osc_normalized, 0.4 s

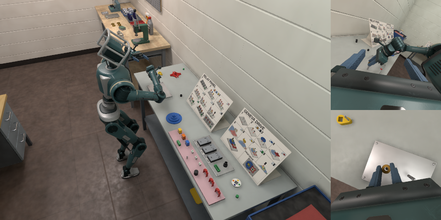R 432 134 88, 37 24 -90, 56 -83 1, 24. L 338 260 277, 42 -90 -14, -87 -44 22, 110. Base. Camera -117 -1519 1270, 26 70 -66, 93 -36 -1

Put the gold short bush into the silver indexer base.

[0.000, -0.002, -0.132, 0.000, 0.000, 0.000, 1.00, 0.000, 0.000, 0.000, 0.000, 0.000, 0.000, -1.00, 0.000, 0.000, 0.000]
